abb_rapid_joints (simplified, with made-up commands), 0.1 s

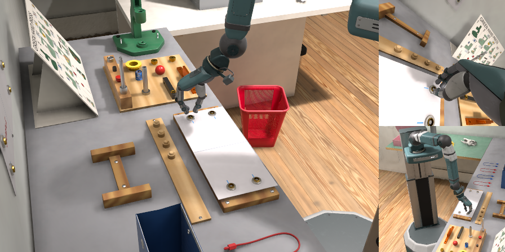R joints -30 73 100 -30 0, 513 279 44, 0 0 -100, 87 50 0, 10, tips 15 34 125, 24 59 125, 6 59 125. Torso joints 872. Base. Camera -135 1216 811, 46 -66 -59, -82 -57 0
MoveAbsJ [-30.0,73.1,99.7,-29.9,-0.2], v10, fine, tool0;
g_MoveTo 9.8;
Set_thumb [15.3,34.4,124.5];
Set_index [24.1,59.2,125.2];
Set_middle [6.2,59.3,125.5];
Set_torso [872.4];
Set_base [0.0,0.0,0.0];

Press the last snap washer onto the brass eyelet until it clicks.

MoveAbsJ [-30.0,73.2,99.6,-29.8,-0.2], v10, fine, tool0;
Set_thumb [15.4,34.0,124.6];
Set_index [24.2,59.4,125.2];
Set_middle [6.2,59.9,125.2];
